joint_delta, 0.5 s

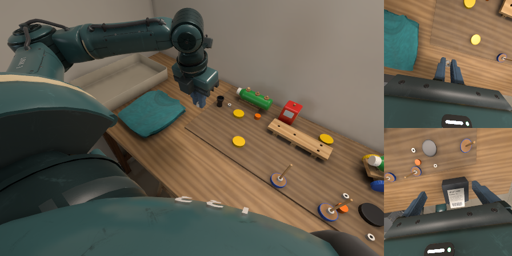R joints 79 65 -69 116 90 -102 50, 402 -288 211, 1 -1 -100, 1 -100 1, 110. L joints 78 71 -73 125 81 -89 53, 406 289 195, 21 -1 -98, 0 -100 1, 13. Torso joints 404. Base. Head 40 49. Camera 89 51 529, 51 42 -75, 64 -77 0

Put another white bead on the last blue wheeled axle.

R500502501502500502499500 L501499500501500498502487 B513490577 E499500
